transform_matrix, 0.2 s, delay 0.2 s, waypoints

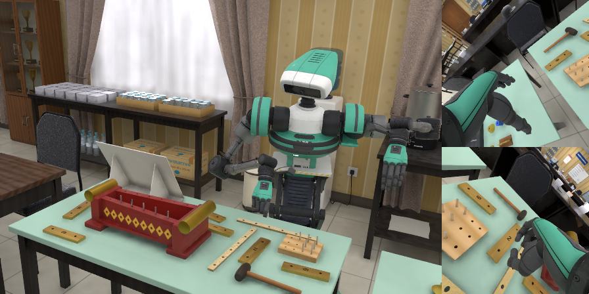R 435 -126 121, 6 1 -100, 100 -3 6, 7, tips 18 31 106, 18 63 108, 7 43 74, -10 40 66, -21 39 59. L 437 301 320, 0 1 -100, -97 24 0, 96, tips 15 12 123, 21 -106 124, 4 -106 125, -13 -107 122, -28 -104 102. Base. Camera 1902 -36 867, -94 -18 -30, -20 98 4
right matrix: 0.026 0.998 0.060 0.435 1.000 -0.027 0.014 -0.126 0.016 0.060 -0.998 0.121; gripper: 0.007; thumb: 0.018 0.031 0.106; index: 0.018 0.063 0.108; middle: 0.007 0.043 0.074; ring: -0.010 0.040 0.066; little: -0.021 0.039 0.059
left matrix: -0.244 -0.970 -0.004 0.437 -0.970 0.244 0.005 0.301 -0.004 0.005 -1.000 0.320; gripper: 0.096; thumb: 0.015 0.012 0.123; index: 0.021 -0.106 0.124; middle: 0.004 -0.106 0.125; ring: -0.013 -0.107 0.122; little: -0.028 -0.104 0.102
base: 0.000 0.000 0.000

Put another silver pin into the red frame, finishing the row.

right matrix: 0.021 0.998 0.060 0.424 1.000 -0.022 0.018 -0.029 0.019 0.059 -0.998 0.097; gripper: 0.006; thumb: 0.018 0.030 0.106; middle: 0.007 0.043 0.075
left matrix: -0.244 -0.970 -0.006 0.437 -0.970 0.244 -0.004 0.301 0.005 0.005 -1.000 0.321
